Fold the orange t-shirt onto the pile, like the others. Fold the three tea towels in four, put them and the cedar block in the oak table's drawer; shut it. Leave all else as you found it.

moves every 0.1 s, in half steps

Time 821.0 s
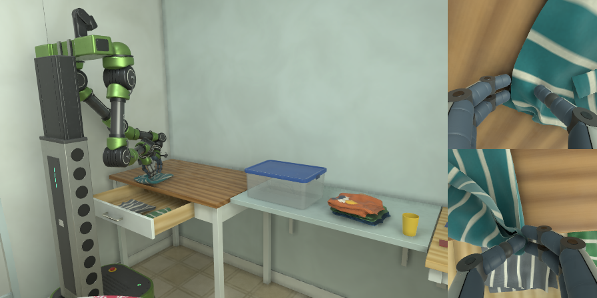C511 R383638735518594527579503439000t500495641i512507644m488507644e371583624 L379651804500600497475497403030t500524646i512477647m488477647e330562762

L498512497
L498510497
hold
Lt500499500
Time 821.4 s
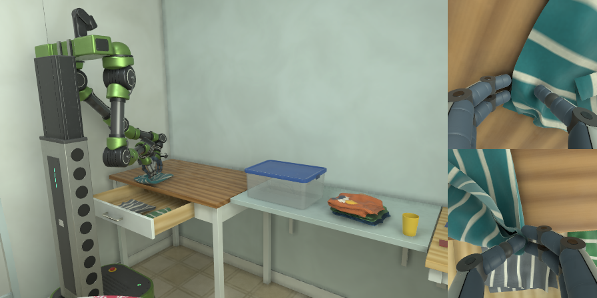C511 R383638735518594528579503439000t500495641i512507644m488507644e371583624 L379652804500600498475498403030t500524646i512477646m488478646e331561763

L497506495498500501500t500491497i500506499m500506499
L496506493t500482493i500513496m500513496
L495506491t500475488i500520493m500520493
R499498498 Lt500479490i500518494m500518494
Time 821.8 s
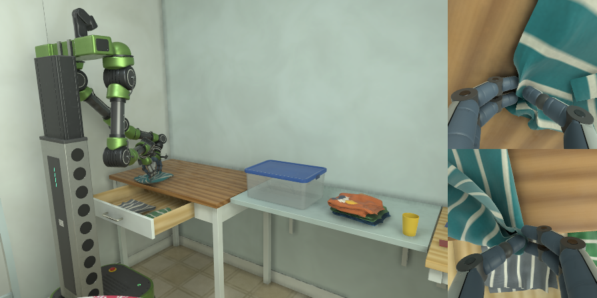C511 R383638735518595527579503439000t500495641i512507644m488507644e371583624 L378653803499600497475497403001t500507639i512489642m488489642e331561763

L498500492498500501500t500486494i500512496m500513496
L498498492i500510497m500510497
L498498492498500501500t500489496i500511497m500510497
Lt500488495i500512496m500511496
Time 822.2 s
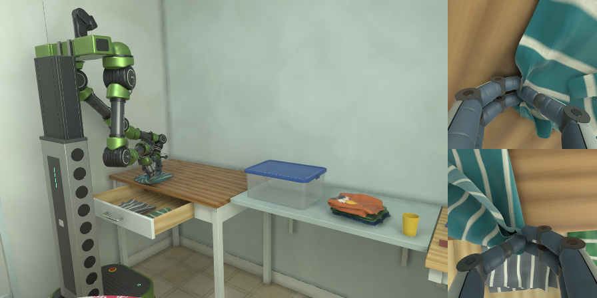C511 R383638735518594527579503439000t500495641i512507644m488507644e371583624 L378652803499600496475496403000t500505640i512491643m488492643e331561763

L497500495497500499500t500487494m500512495
L496500493i500513495
Lt500486493m500513495
L495498491498500501500i500514494
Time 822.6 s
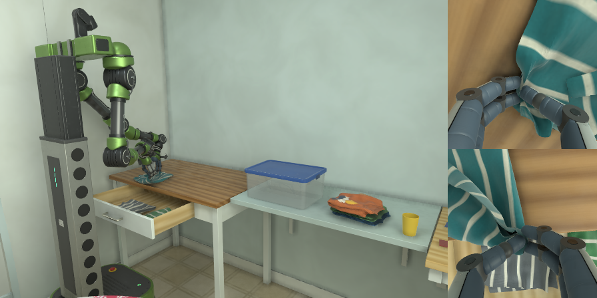C511 R383638735518594527579503439000t500495641i512507644m488507644e371583624 L378652802499600495475495403000t500505640i512491644m488492644e331561763

L498498492
L498498492t500485492i500514494m500514494
hold
L498498497
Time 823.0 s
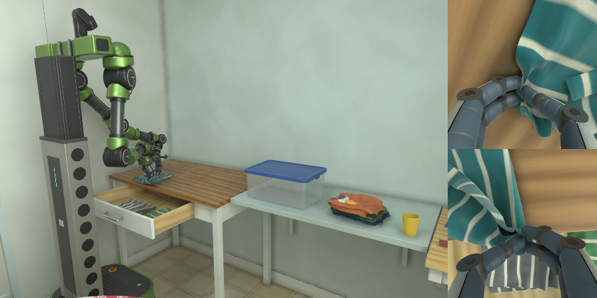C511 R383638735518594527579503439000t500495641i512507644m488507644e371583624 L378652801499600495475495403000t500505641i512491644m488492644e330562763

hold
Li500514494
L499494498503500498500
L498488497506500494500
L498482497513500490500
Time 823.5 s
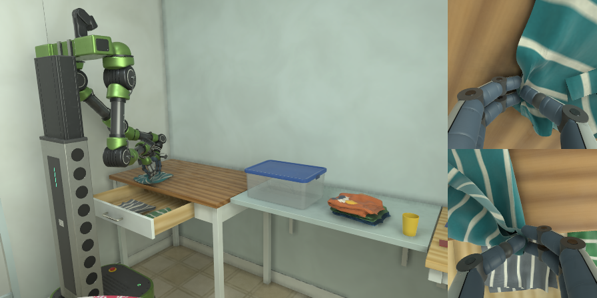C511 R383638735518595527579503439000t500495641i512507644m488507644e371583624 L378652801500600496475496403000t500505641i512491644m488492644e329563761

L496474498516500488500
L495464496522500482500
L495456496524500481500
L497464495519500484500
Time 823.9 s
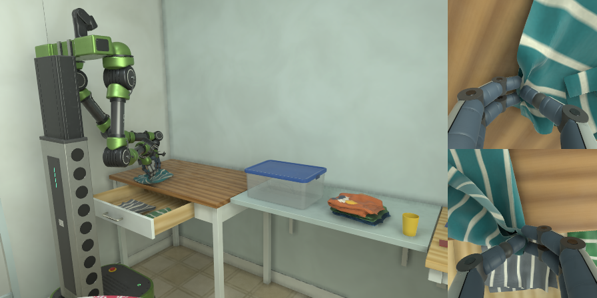C511 R383638735518595527579503439000t500495641i512507644m488507644e371583624 L378647801508599507476508403000t500505641i512491644m488492644e321572751

hold
hold
hold
Li500515493
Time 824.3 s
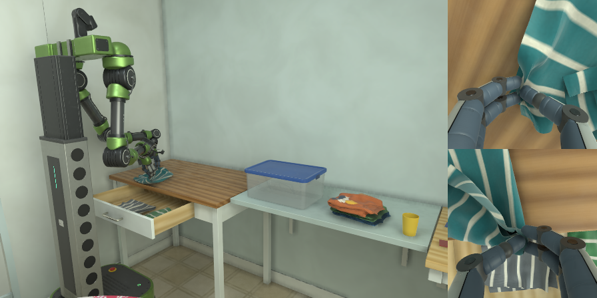C511 R383638735518594527579503439000t500495641i512507644m488507644e371583624 L378644801512599511476514404000t500505641i512491644m488492644e318575748

hold
hold
R501506502498500501500 L496498500500496500500
R504514507493500504500 L491498505500490500500
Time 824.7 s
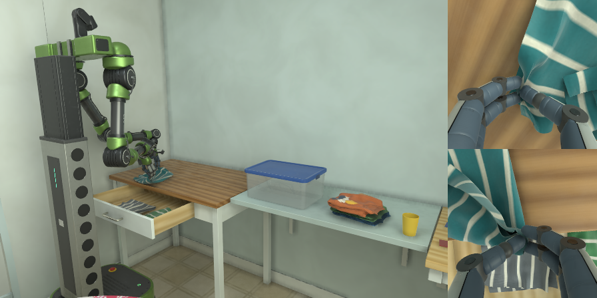C511 R383638735518595527579503439000t500495641i512507644m488507644e371583624 L378644801512599511477514404000t500505641i512491644m488492644e318575748

R509522511490500506500 L487498510499484498500
R511526514487500505500 L487498513499482498500
R511526514487502505500 L487498513499480498500
R511526514487502505500 L486498511499480498500
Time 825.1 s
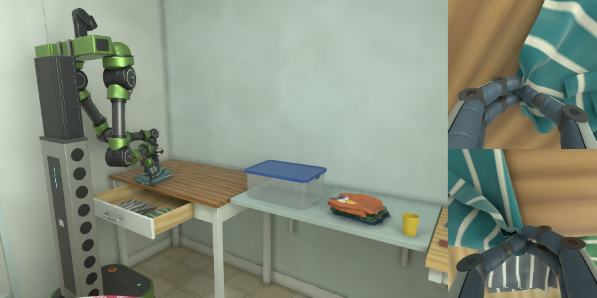C511 R385643738514597520579501438000t500495641i512507644m488507644e372584630 L376644803511599512487513402000t500505641i512492644m488492644e317575749

R512526512488502507500 L486498511499480498500
R512526512490500506500 L486498511499482498500
R510522508491500505500t500511495i500489495m500490495 L486498511498482497500
R506514506t500508497i500491497m500491497 L486498511499482498500
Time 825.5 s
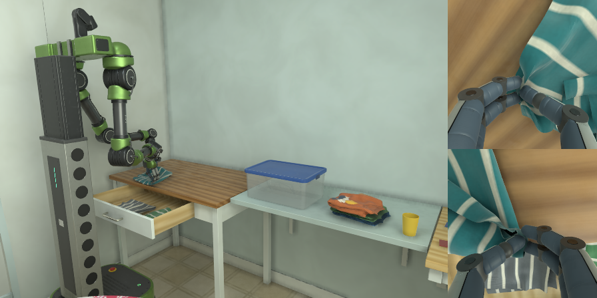C511 R387647740511598514578500438000t500495641i512507644m488507644e373585637 L373644805511599512498512401000t500505641i512492644m488492644e315576749

R501508502t500506498i500493497m500494497 L486498511501480497500
Rt500499501i500499500m500499500 L487498513501480497500
R499500498t500487504i500511502m500510502 L486498511501482497500t500484492
Rt500489504i500506502m500506502 L486498511499482498500
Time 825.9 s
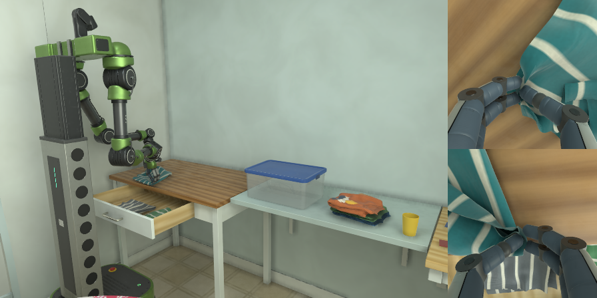C511 R387648740511598514578500438005t500489644i512511646m488511646e373585638 L371644808511599513509512401000t500505641i512492644m488492644e313576749

Rt500483503i500514501m500514501 L486500511499482498500m500514493
Rt500494501i500504500m500505500 L487500513498480497500m500515493
Rt500491500i500510500m500510500 L486500511499480498500
Rt500493500i500509500m500509500 L486498511499482498500
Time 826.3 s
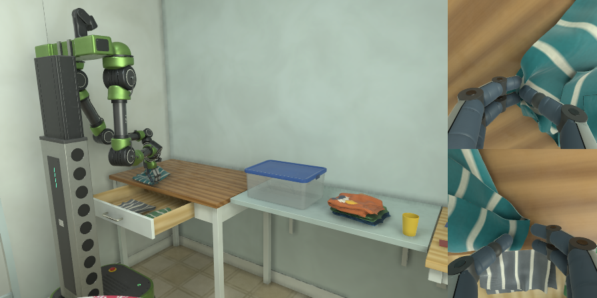C511 R387648740511598514578500438027t500477645i512521647m488521646e373585638 L369644810511599513520511403000t500505641i512491645m488492645e311577749

R501490497i500508500 L489498509499486498500t500484491
R502476496m500504500
R503464498
R503460498 L499498498
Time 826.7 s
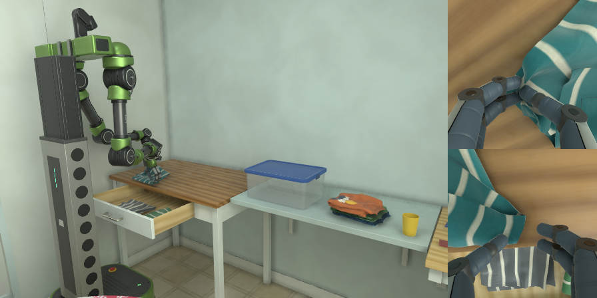C511 R387644740511598514578500438037t500472646i512527647m488527646e373585637 L368644811511599513524510404000t500505641i512491645m488492645e310577749

R503458501
R503460501
R501458506500504500500
R500458512499512503500t500501500i500499500m500499500
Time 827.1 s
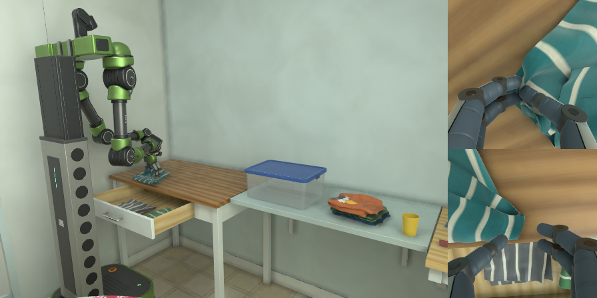C511 R388637740511598514578500437037t500472646i512527647m488527646e373585638 L368644811511599513524510404000t500505641i512491645m488492645e310577749

R496456524500518504500
R493456535500522504500
R488458547500522504500i500499500
R488460554500522504500t500501500i500499500m500499500
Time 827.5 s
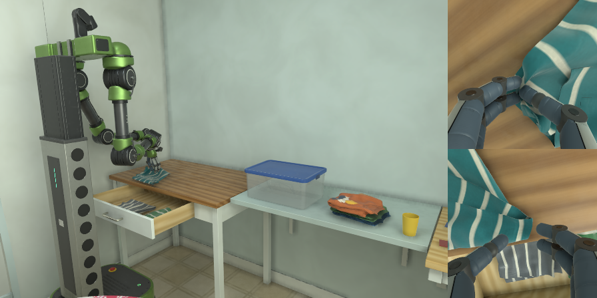C511 R387630746510599512570502428036t500473645i512526647m488526646e374586642 L368644811511599513524510404000t500505641i512491645m488492645e310577749

R487466557500522504500t500503499i500498500m500498500
R486474555500522504500t500501500i500499500m500499500
R486484550499522505500
R488492547499522505500
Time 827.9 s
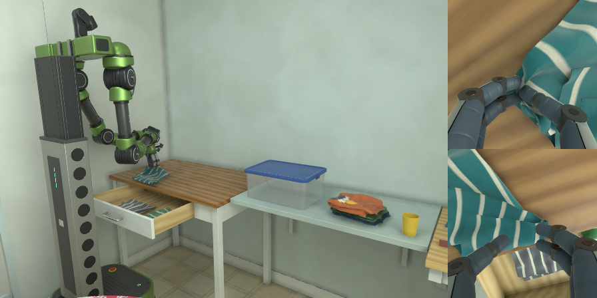C511 R384627755508599511560503420033t500474645i512525646m488525646e376586650 L368644811511599513524510404000t500505641i512491645m488492645e310577749

R489496544499520505500
R491500543498520504500
R491502543498520504500
R491504543496520505500t500501500i500499500m500499500
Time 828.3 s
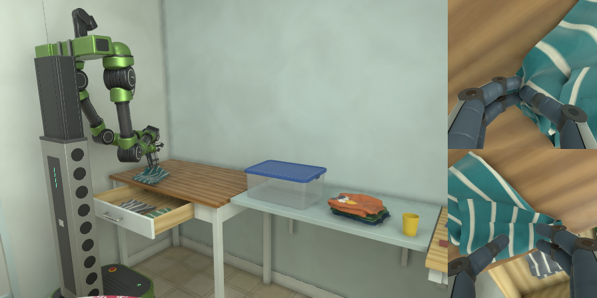C511 R383627763507599508550503414033t500474645i512525646m488525646e377585657 L368644811511599513524510404000t500505641i512491645m488492645e310577749

R490510541497520507500t500503499i500498500m500498500
R491512540497518507500t500501500i500499500m500499500
R492510530498514504500
R496506516499508503500
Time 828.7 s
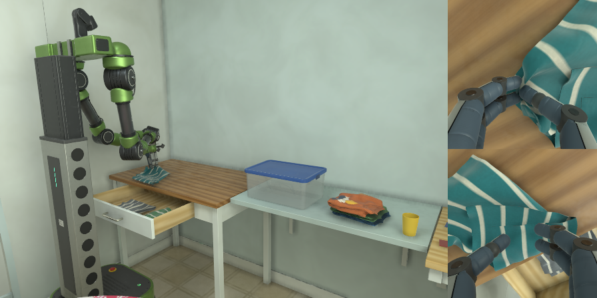C511 R382629769504600505541503409031t500475645i512524646m488523646e377584664 L368644811511599513524510404000t500505641i512491645m488492645e310577749

hold
R499500498
hold
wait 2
R526510529499492498500
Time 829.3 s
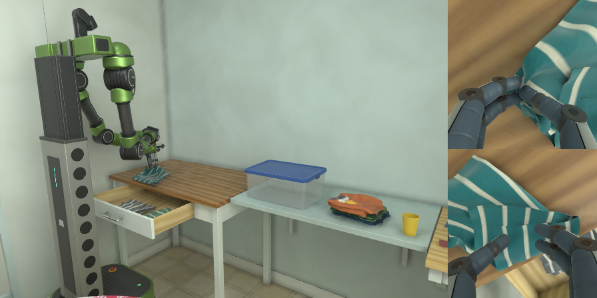C511 R381629770504600505541503409031t500475645i512524646m488523646e377584665 L368644811511599513524510404000t500505641i512491645m488492645e310577748

R551520558497484495500
R571528579496476493500
R573530582496472493500
R567530577494472494500
